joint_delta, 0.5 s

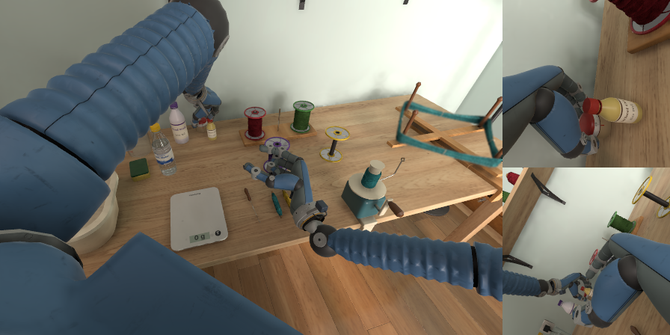R joints 68 9 66 90 -61 48 49, 602 312 159, -2 99 14, 100 2 0, 48, tips 27 24 198, 27 126 200, 11 70 120, -18 65 107. L joints 105 7 -40 69 -61 17 52, 825 747 57, 2 52 -86, -100 3 0, 55, tips 27 -30 198, 42 -112 199, 11 -110 200, -18 -65 106. Torso joints 224. Head 30 42. Camera 94 46 644, 64 37 -68, 50 -87 0

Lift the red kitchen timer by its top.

R500500500501500500500501t500499500i500500500m500500501r500501500 L540502511521453491518483t501485498i499507499m499506498r500500491
